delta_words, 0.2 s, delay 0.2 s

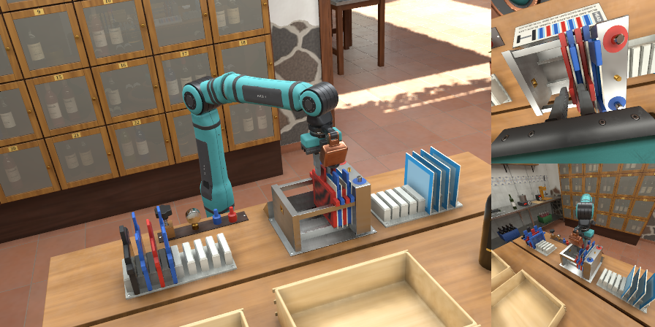R 147 729 1301, 0 100 -1, 96 0 27, 20. Base. Camera 1829, -5 46 88, 99 12 0

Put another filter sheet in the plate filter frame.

R right 23 up 41 away 4 tipaway 1 B500500500
